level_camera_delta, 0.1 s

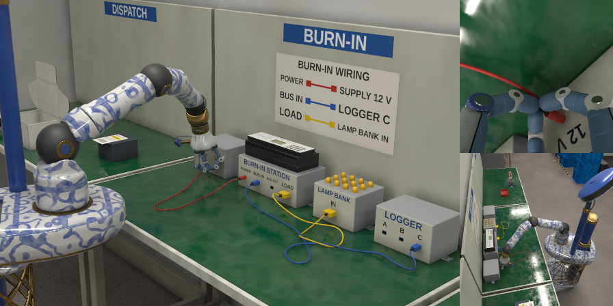R -73 739 2124, 17 98 11, 64 -19 75, 2, tips 0 -5 132, 10 7 133, -10 4 131. Base. Camera 1572, 0 30 95, 100 0 0

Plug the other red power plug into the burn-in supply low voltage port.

R500500500500500500527t500481501i511505500m491507502 B500500500
